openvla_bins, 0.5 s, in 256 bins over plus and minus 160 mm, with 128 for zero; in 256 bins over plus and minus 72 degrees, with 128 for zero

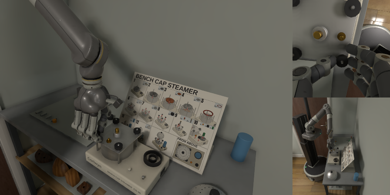R -176 118 628, -6 89 46, -45 38 -81, 22, tips 0 -22 176, 30 17 177, 0 23 178, -30 19 177. Base. Camera 1342, 7 -89 -45

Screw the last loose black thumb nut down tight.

128 128 128 128 129 128 52 128 121 129 128 131 128 128 137 128 128 132 128 128 128 128
